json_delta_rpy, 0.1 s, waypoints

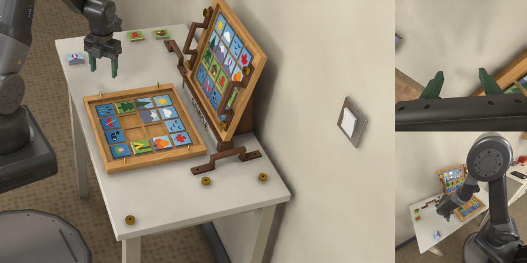R 437 148 877, 1 -1 -100, 60 -80 1, 66. Base. Camera -175 -1270 2019, 43 60 -67, 85 -52 8

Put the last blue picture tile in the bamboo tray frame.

{"arm": {"position": {"x": -23.2, "y": 96.2, "z": 0.0}, "rotation": {"roll": 0.4, "pitch": 0.2, "yaw": 23.1}}, "base": {"forward": 0.9, "left": 0.0, "turn_left": 0.0}}
